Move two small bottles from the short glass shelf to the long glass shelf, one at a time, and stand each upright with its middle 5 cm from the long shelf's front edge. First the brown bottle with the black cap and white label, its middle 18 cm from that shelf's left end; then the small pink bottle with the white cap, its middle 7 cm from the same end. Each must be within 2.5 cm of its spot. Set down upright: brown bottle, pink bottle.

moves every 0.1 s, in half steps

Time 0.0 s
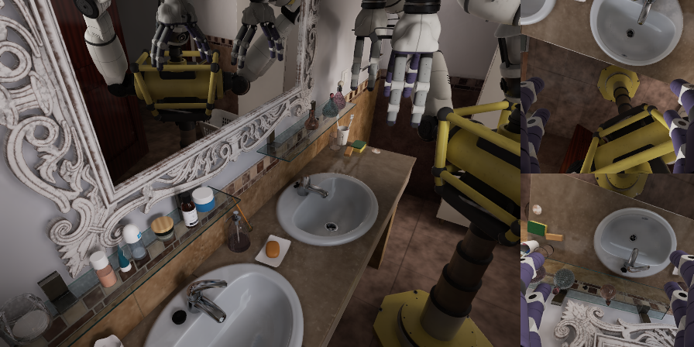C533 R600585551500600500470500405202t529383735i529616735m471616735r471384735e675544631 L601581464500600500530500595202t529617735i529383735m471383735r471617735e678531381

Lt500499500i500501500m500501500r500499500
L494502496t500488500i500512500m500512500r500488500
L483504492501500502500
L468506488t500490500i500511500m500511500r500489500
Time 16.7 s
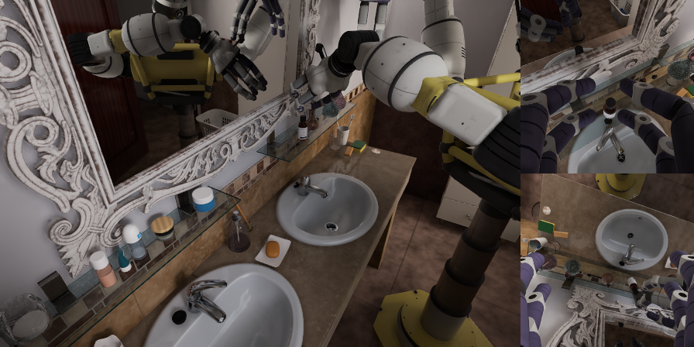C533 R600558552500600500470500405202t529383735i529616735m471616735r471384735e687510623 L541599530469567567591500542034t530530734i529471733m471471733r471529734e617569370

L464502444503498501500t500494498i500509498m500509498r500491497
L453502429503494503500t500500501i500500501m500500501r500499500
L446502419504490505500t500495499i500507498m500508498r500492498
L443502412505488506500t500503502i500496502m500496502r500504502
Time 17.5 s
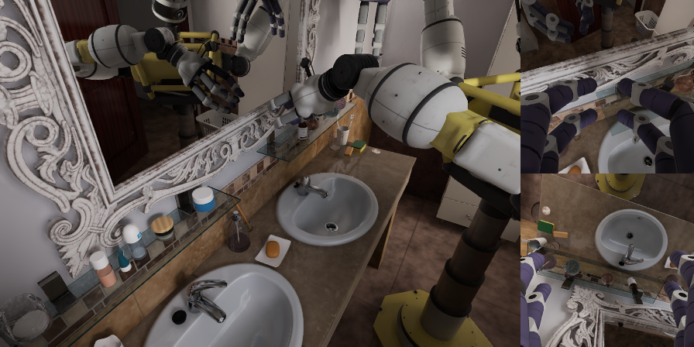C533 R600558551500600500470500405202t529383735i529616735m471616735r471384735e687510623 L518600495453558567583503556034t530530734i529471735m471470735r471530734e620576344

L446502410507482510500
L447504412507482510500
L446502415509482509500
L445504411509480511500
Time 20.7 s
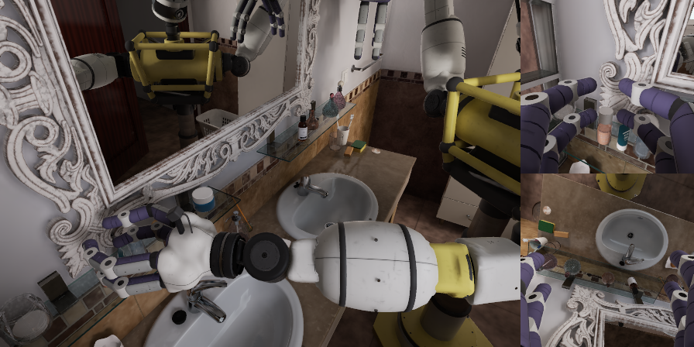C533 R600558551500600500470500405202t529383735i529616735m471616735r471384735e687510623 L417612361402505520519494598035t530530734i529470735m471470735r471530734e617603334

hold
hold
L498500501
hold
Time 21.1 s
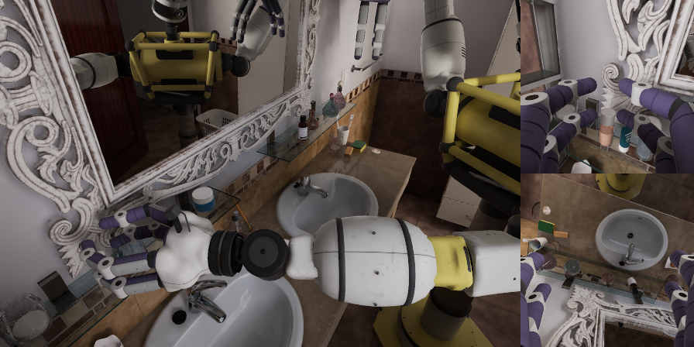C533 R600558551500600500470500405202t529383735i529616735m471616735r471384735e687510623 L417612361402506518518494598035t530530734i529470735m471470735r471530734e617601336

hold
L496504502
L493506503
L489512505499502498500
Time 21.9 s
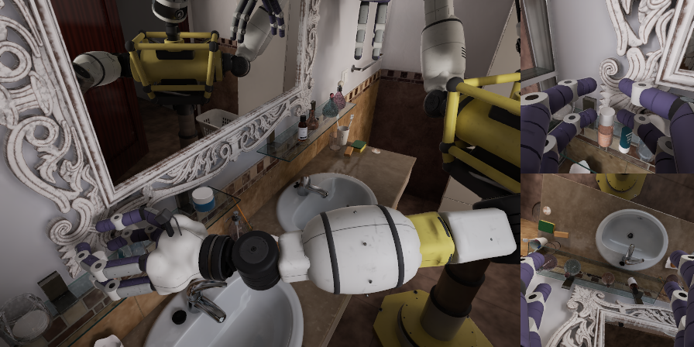C533 R600558551500600500470500405202t529383735i529616735m471616735r471384735e687510623 L413614362403508522521495598035t530530734i529470735m471470735r471530734e612598350

L486508504
L488512503
L488510503
L490510502
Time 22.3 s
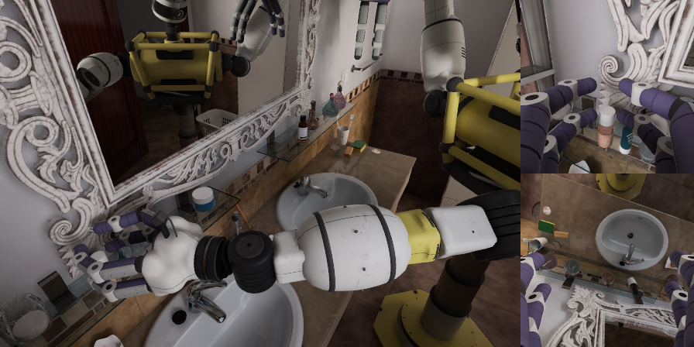C533 R600558551500600500470500405202t529383735i529616735m471616735r471384735e687510623 L411617363403509522521495598035t530530734i529470735m471470735r471530734e610604357

L492506501
L496506500
hold
hold
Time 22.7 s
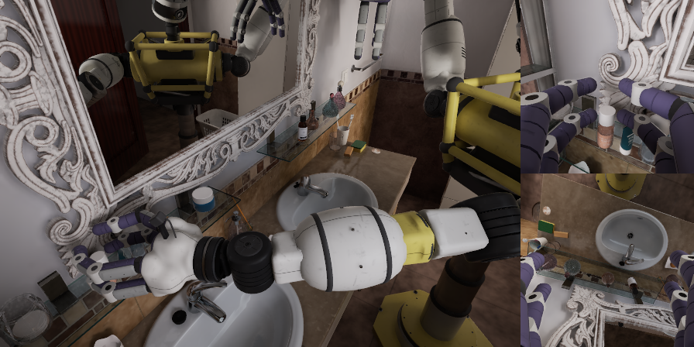C533 R600558551500600500470500405202t529383735i529616735m471616735r471384735e687510623 L410617363403509521521495598035t530530734i529470735m471470735r471530734e609608360

hold
Lt500495500i500505500m500505500r500495500
hold
Lt500495500i500505500m500505500r500495500
Lt500495500i500505500m500505500r500495500
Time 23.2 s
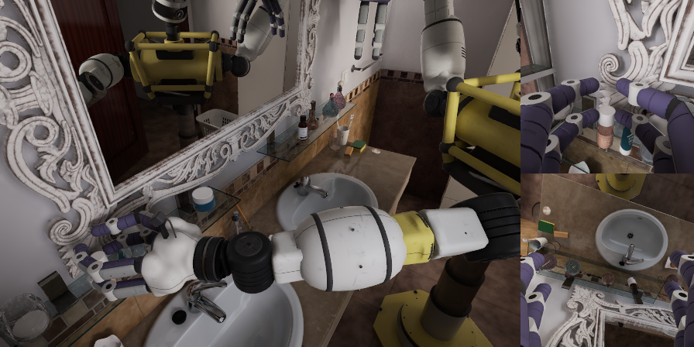C533 R600558551500600500470500405202t529383735i529616735m471616735r471384735e687510623 L410618363403509521521495598026t530526734i529474735m471474735r471526735e609608360

Lt500499500i500501500m500501500r500499500
Lt500499499i500504498m500505498r500496498
Lt500497498i500507497m500509496r500491496
Lt500493497i500512496m500514495r500486495
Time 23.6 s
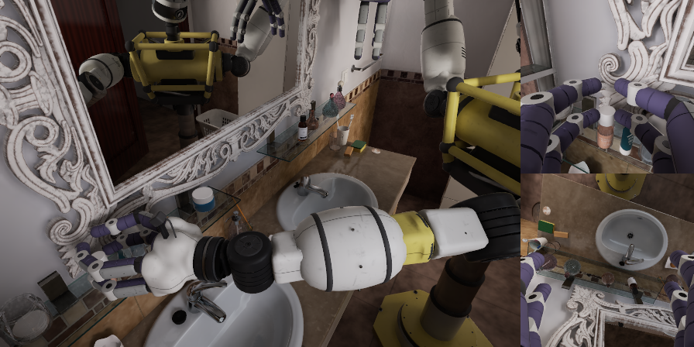C533 R600558551500600500470500405202t529383735i529616735m471616735r471384735e687510623 L410618363403509521521495598018t530523733i529480733m471476734r471525734e609608360

Lm500513495
hold
Li500502499
hold
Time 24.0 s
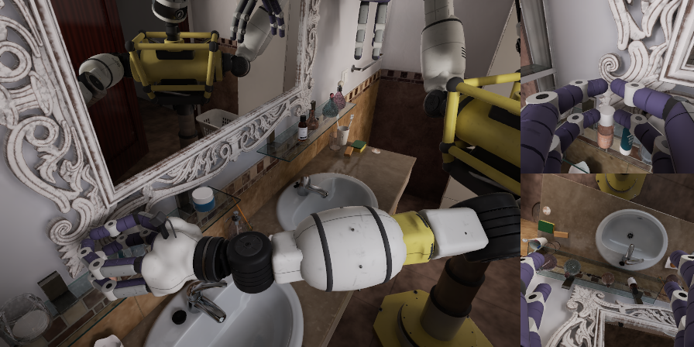C533 R600558551500600500470500405202t529383735i529616735m471616735r471384735e687510623 L410618363403509521521495598003t530517731i529489730m471476734r471524734e609608360

hold
hold
hold
hold
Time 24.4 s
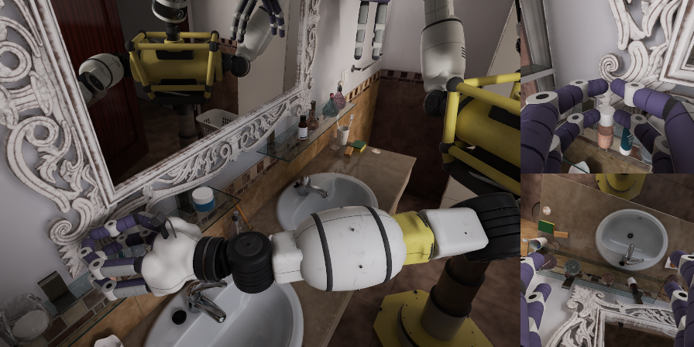C533 R600558551500600500470500405202t529383735i529616735m471616735r471384735e687510623 L410618363403509521521495598002t530517731i529489730m471476734r471524734e609608360

hold
hold
hold
hold
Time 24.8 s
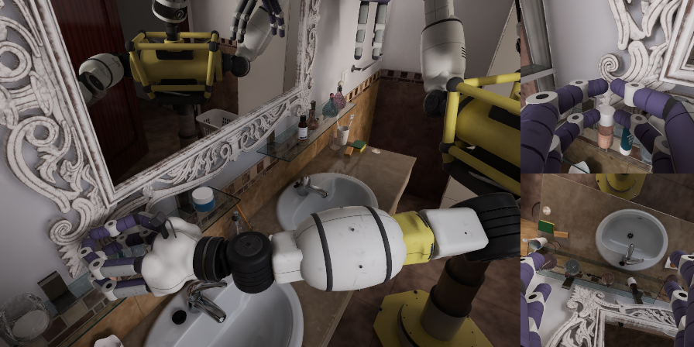C533 R600558551500600500470500405202t529383735i529616735m471616735r471384735e687510623 L410618363403509521521495598002t530517731i529489730m471476734r471524734e609608360

hold
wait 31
L501496497
L502492495
L506494489e509482472
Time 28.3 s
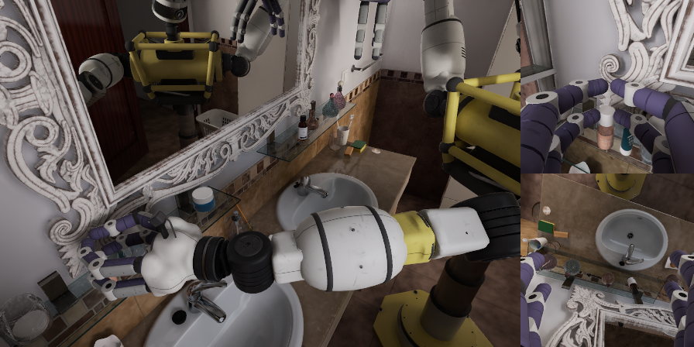C533 R600558551500600500470500405202t529383735i529616735m471616735r471384735e687510623 L410617363403509521520495598002t530517731i529489730m471476734r471524734e609607359

L511494486e514470452
L514494483
L517498484
L519502485
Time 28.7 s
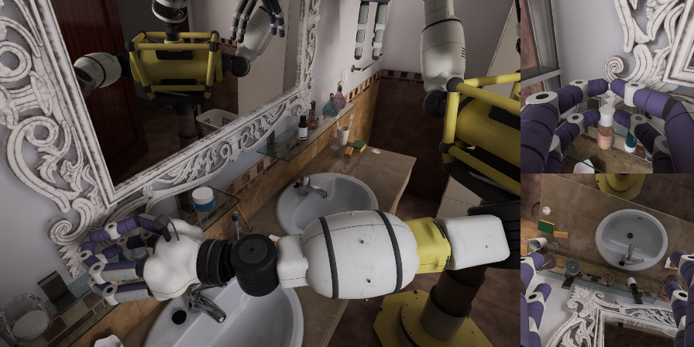C533 R600558551500600500470500405202t529383735i529616735m471616735r471384735e687510623 L412616359402509520520495598002t530517731i529489730m471477734r471524734e612602349

L517500484
L516500482
L514504487
L509506491
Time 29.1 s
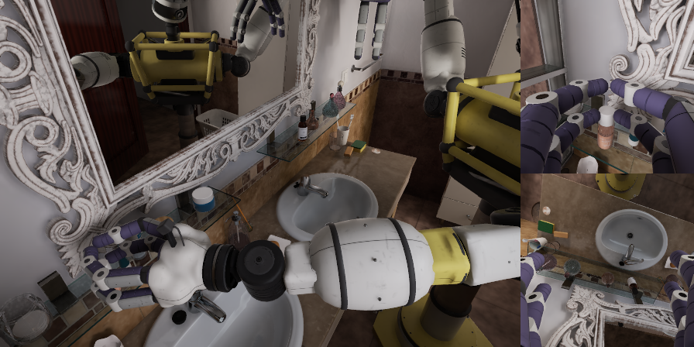C533 R600558551500600500470500405202t529383735i529616735m471616735r471384735e687510623 L415616356402509520520495598002t530517731i529489730m471477734r471524734e615599341

L505508496
L502506499
hold
hold
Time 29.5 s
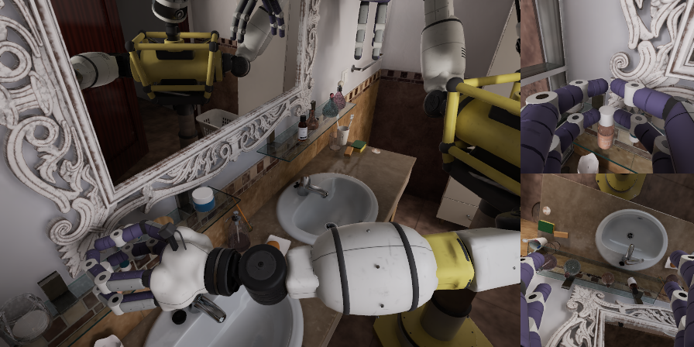C533 R600558551500600500470500405202t529383735i529616735m471616735r471384735e687510623 L416617356403509521520495598002t530517731i529489730m471477734r471524734e616599339

Li500499500r500488496
Lt500504501i500494501m500507497r500493497
Lt500511502i500485503m500498499r500502499
Lt500515503i500480504m500492500r500508500
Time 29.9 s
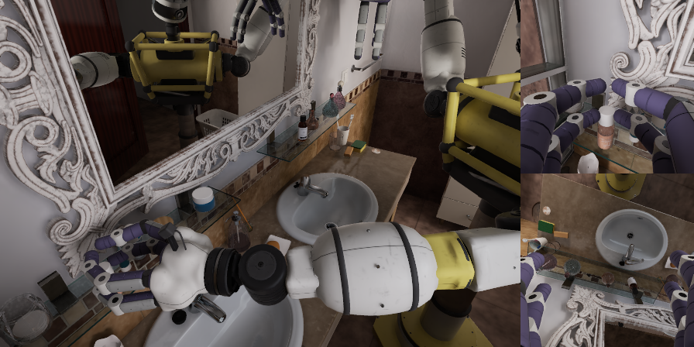C533 R600558551500600500470500405202t529383735i529616735m471616735r471384735e687510623 L416617356403509521521495598012t530521732i529483731m471476734r471525734e616599339

Lm500491501r500509501
Li500491502m500492501r500508501
Lm500497501r500503501
Lt500501500
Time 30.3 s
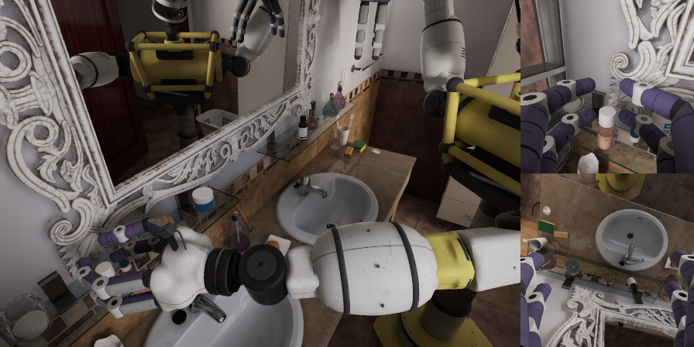C533 R600558551500600500470500405202t529383735i529616735m471616735r471384735e687510623 L416617356403509521521495598038t530532734i529468734m471467734r471533734e616599339

hold
hold
hold
L498504501498500501500
